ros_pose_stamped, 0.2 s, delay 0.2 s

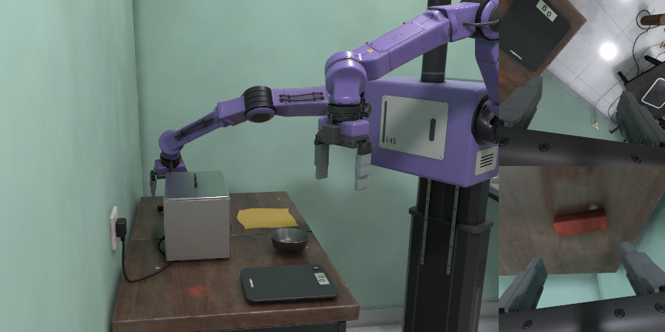R 432 -751 71, -13 -41 -91, 95 -30 0, 93. L 525 100 321, 0 0 -100, 0 100 0, 94. Base. Camera 1327 778 622, -62 -74 -26, -77 64 0
right_pose: {position: {x: 0.4319, y: -0.7513, z: 0.0714}, orientation: {x: 0.788, y: 0.576, z: -0.175, w: 0.129}}
right_gripper: {position: 0.0930}
left_pose: {position: {x: 0.5246, y: 0.1004, z: 0.3214}, orientation: {x: 0.000, y: -1.000, z: 0.000, w: 0.001}}
left_gripper: {position: 0.0940}
base: {forward: 0.0000, left: 0.0000, turn_left: 0.000}

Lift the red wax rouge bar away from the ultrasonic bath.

right_pose: {position: {x: 0.4320, y: -0.7489, z: 0.0673}, orientation: {x: 0.848, y: 0.496, z: -0.141, w: 0.119}}
right_gripper: {position: 0.0870}
left_pose: {position: {x: 0.5246, y: 0.1004, z: 0.3213}, orientation: {x: 0.000, y: -1.000, z: 0.000, w: 0.001}}
